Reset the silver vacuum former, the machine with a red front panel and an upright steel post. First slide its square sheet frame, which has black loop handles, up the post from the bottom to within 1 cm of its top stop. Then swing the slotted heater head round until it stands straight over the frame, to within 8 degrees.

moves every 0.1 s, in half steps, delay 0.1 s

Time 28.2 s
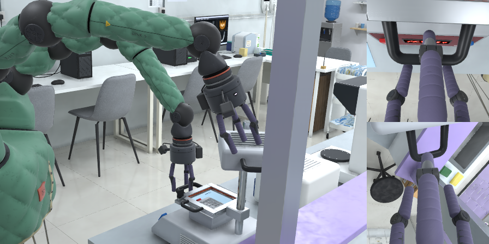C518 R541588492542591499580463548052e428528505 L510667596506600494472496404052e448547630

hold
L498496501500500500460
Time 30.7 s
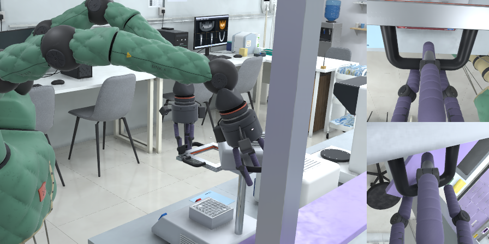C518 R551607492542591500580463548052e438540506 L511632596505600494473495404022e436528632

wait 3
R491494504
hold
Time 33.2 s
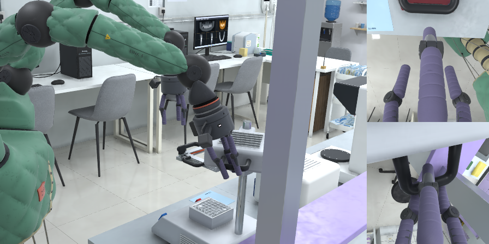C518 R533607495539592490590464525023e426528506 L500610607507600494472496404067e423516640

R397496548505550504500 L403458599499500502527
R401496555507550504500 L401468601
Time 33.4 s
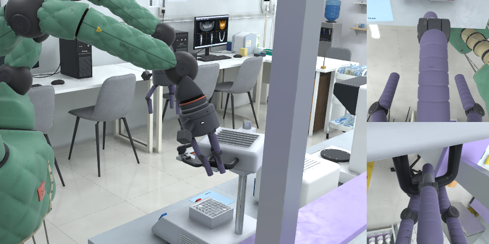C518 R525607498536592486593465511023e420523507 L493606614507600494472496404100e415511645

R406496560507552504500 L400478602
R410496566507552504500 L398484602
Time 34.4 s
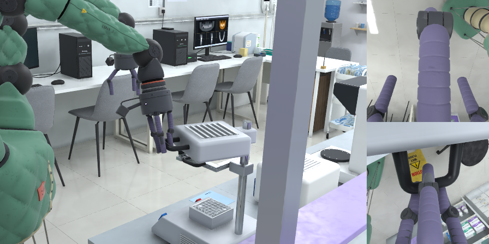C518 R495607530520595475577469444022e406514518 L459603650507600493472495404102e377502660

R465496602507550498508
R472498604507550498500
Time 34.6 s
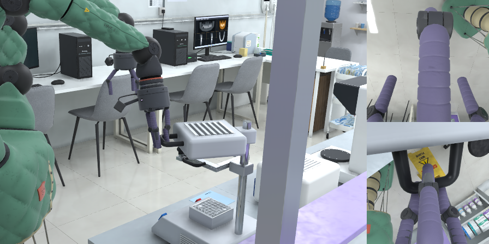C518 R492607538517595474568470433022e407514521 L458603651506600493472495404102e376502660

R478498606509550498506
R486498608507548498500
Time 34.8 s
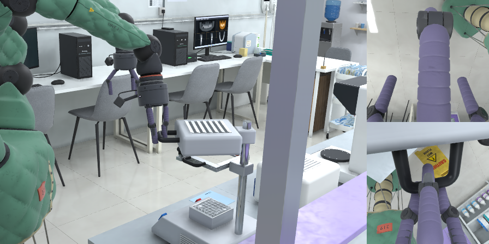C518 R490607547514595473557470424023e409514525 L458603651506600494472496404102e376502660

R494498609507548498507
R502498609507550496500
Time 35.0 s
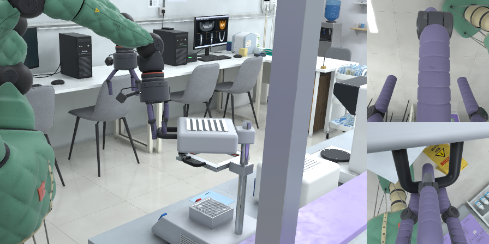C518 R490607556511596473546471416023e411515530 L458603651506600494472496404102e376502660

R509498609507550496500
R515498606507550496506
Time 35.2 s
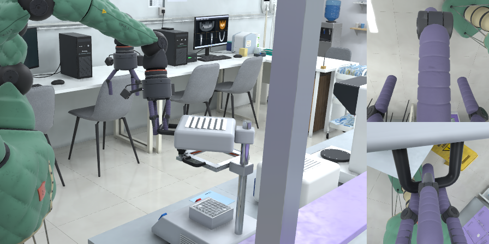C518 R491607564508596473533472410022e415517536 L458603651506600494472496404102e376502660

R522498604505550495500
R531498602505550495500
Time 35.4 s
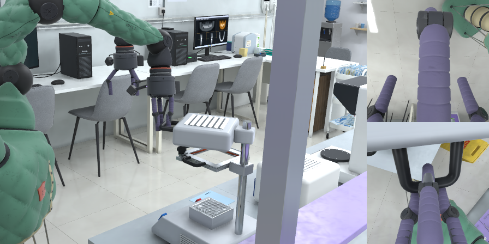C518 R493607573506596474520473406023e418520541 L458603651506600494472496404102e376502660

R538498600506550493500
R543498596506548493500
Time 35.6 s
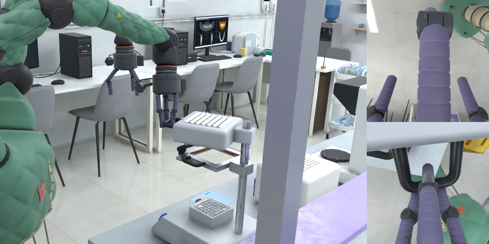C518 R497607581504596474506473404023e423523547 L458603651506600494472496404102e376502660

R546498586504544493500
R543498575504538495500
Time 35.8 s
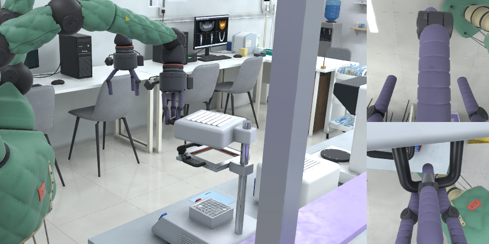C518 R501607588502597474492474404023e427528554 L458603651506600494472496404102e376502660

R535498558503530497500
R525498545503524497500
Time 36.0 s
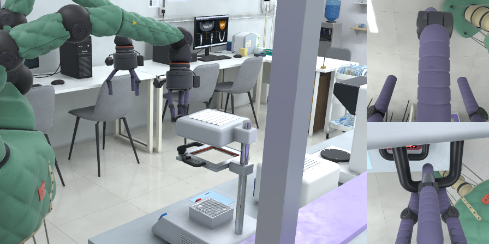C518 R505607594501597474481475405023e432533560 L458603651506600494472496404102e376502660

R516498532502516499500
R508498523502510499500
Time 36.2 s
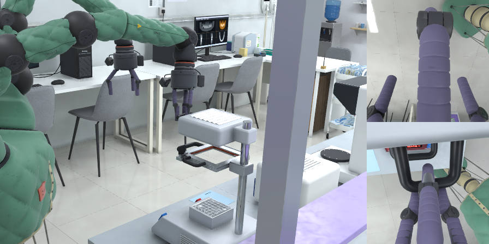C518 R508607597500597474474475407023e434537563 L458603651506600494472496404102e376502660

hold
hold
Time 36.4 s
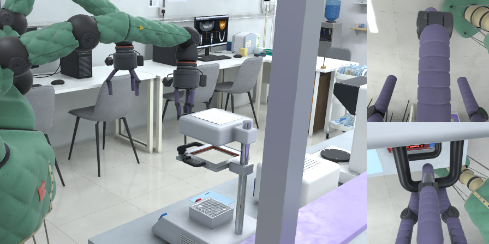C518 R510607598499597474471475407023e436540565 L458603651506600494472496404102e376502660

hold
R491498508502500501500
hold
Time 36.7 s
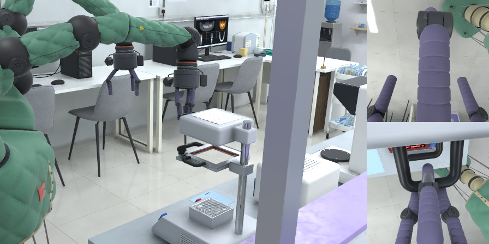C518 R510607598500597475471476408023e436540566 L458603651506600494472496404102e376502660

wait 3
L494496498
hold
hold
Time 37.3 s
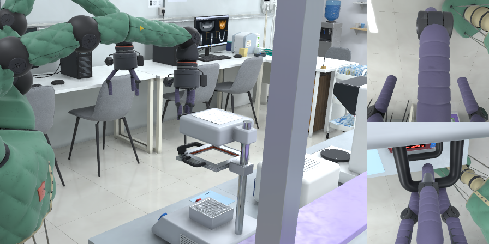C518 R510607598500597475471476408023e436540566 L458603650506600494472496404102e376502660

hold
hold
R491498508502500501529
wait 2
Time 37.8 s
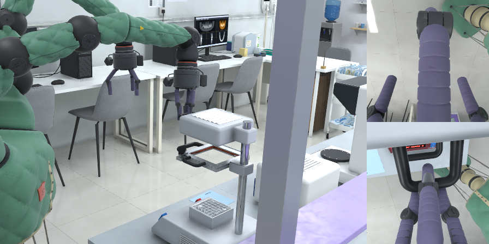C518 R510607598500597475470476408023e436540566 L458603650506600494472496404102e376502660

hold
hold
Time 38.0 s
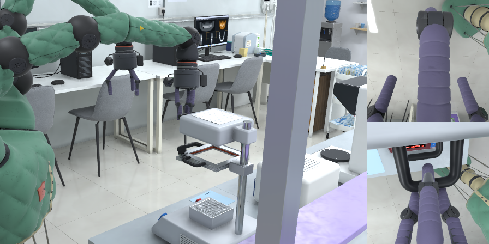C518 R509607598499597475470476408027e436540566 L458603650506600494472496404102e376502660

hold
hold
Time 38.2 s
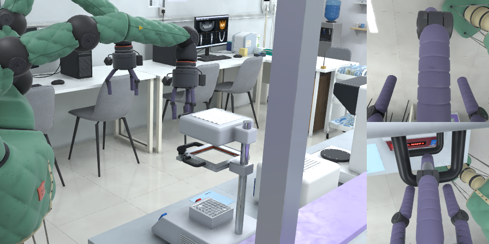C518 R509607600499597475471476408052e436540566 L457603651506600494472496404102e376502660

L499498496
R499490496
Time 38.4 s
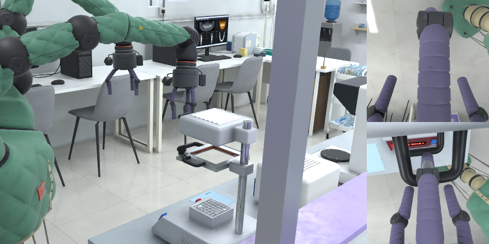C518 R509607600499597475471476407052e436540566 L458603651506600494472495404102e376502660

R497476503
R493450510 L496496499
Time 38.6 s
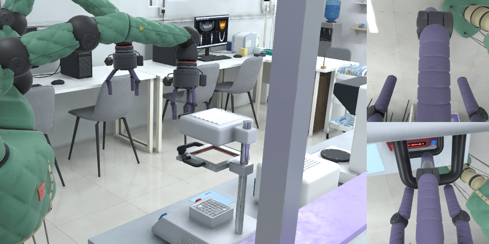C518 R509607599499597475471476407052e436540566 L458603651506600494472496404102e376502660

R484420518
R467400522500500500540
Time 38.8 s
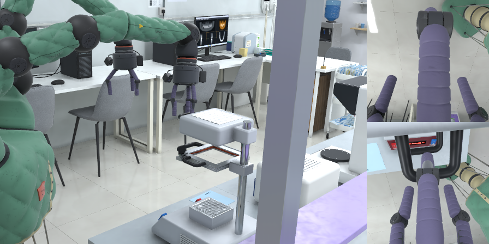C518 R509603601499597475471476407052e436540567 L458603651506600494472496404102e376502660

R443396523500500500540
R418410518500500500540
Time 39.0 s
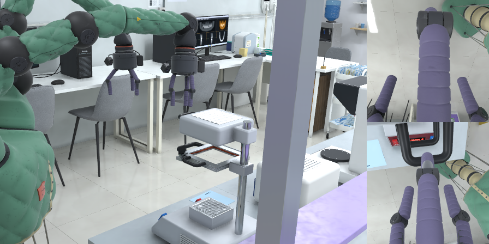C518 R507594603499597475471476407052e435538568 L458603651506600494472496404102e376502660

R397438512500500500540
R397466504499500502537
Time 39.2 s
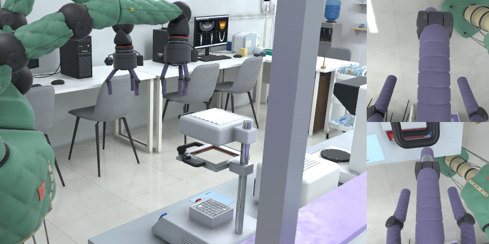C518 R500587605500597475471476407074e431533568 L458603651506600494472495404102e376502660

R415488499
R443498496
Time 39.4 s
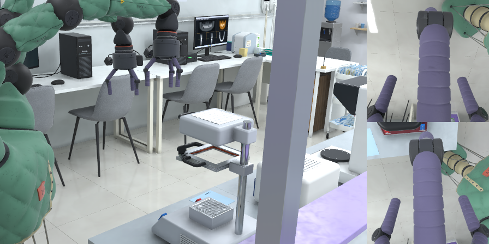C518 R491585605500597475471476407102e425526565 L458603651506600494472495404102e376502660

hold
hold
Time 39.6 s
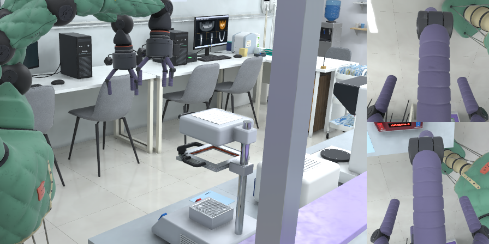C518 R487585605499597475471476407102e421523563 L458603651506600494472496404102e376502660

hold
hold
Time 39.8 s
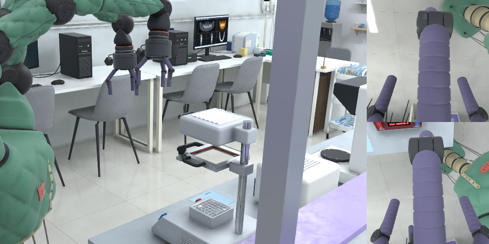C518 R487585605499597475471476407102e421522563 L458603651506600494472495404102e376502660

hold
hold
hold
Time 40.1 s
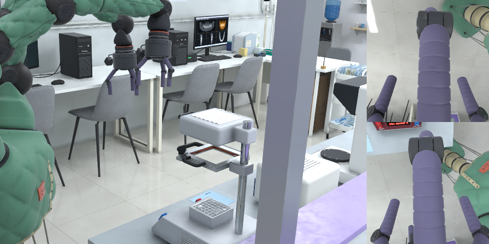C518 R486585605499597475471476407102e421522563 L458603651506600494472496404102e376502660

R500498494
R500500492
hold
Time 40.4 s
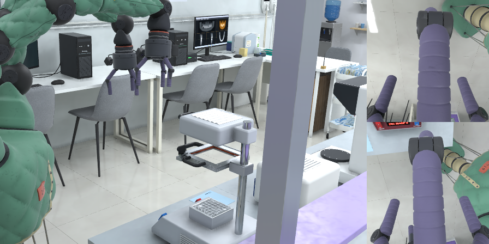C518 R486585605499597475471476407102e421522563 L458603651506600494472496404102e376502660

R498498493
hold
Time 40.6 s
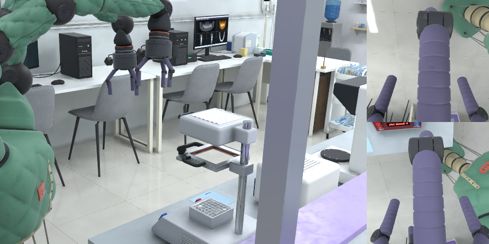C518 R487585605499597475471476407102e421522562 L458603651506600494472496404102e376502660

hold
hold
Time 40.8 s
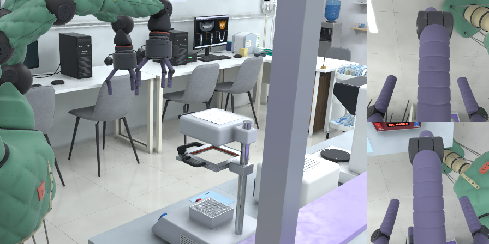C518 R487585604499597475471476407102e421522562 L458603651506600494472496404102e376502660

hold
hold
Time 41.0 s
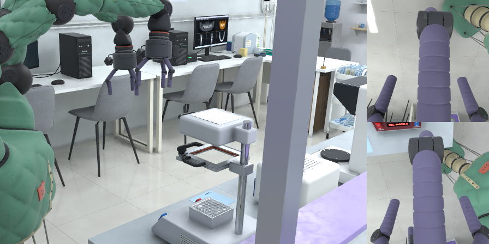C518 R487585604499597475471476407102e421522562 L458603651506600494472496404102e376502660

hold
hold
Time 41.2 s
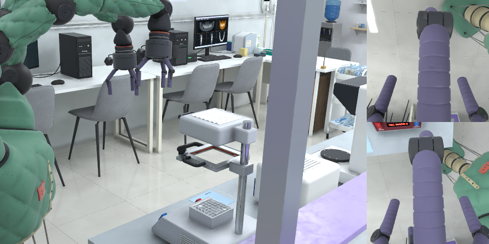C518 R487585604499597475471476407102e421522562 L458603651506600494472496404102e376502660

hold
hold
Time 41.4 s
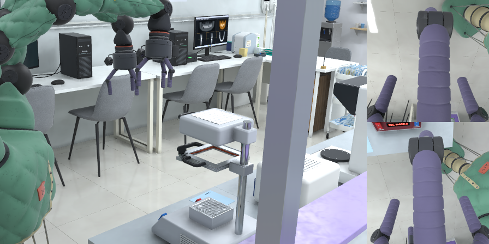C518 R487585604499597475471476407102e421522562 L458603651506600494472496404102e376502660

done
